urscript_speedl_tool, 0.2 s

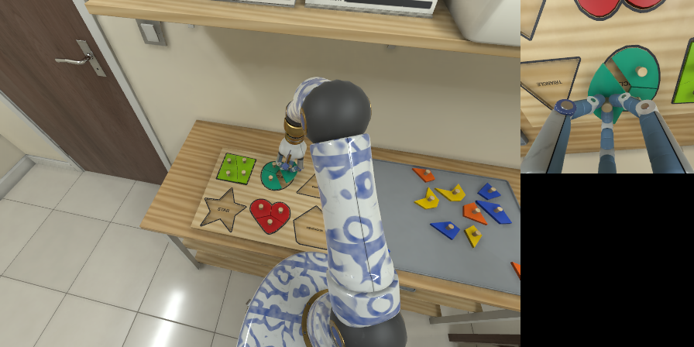R 108 690 510, 1 100 -1, -65 1 76, 8, tips 0 -12 146, 10 6 146, -10 6 146. Base. Camera 1527, 0 82 57, 100 0 0

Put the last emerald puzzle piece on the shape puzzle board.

speedl(in_tool([0.021, 0.028, 0.075, 0.00, 0.00, 0.00]), a=5)
rq_move(255)
set_thumb([0.000, 0.000, 0.000])
set_index([0.000, 0.000, 0.000])
set_middle([0.000, 0.000, 0.000])
set_base([0.000, 0.000, 0.00])
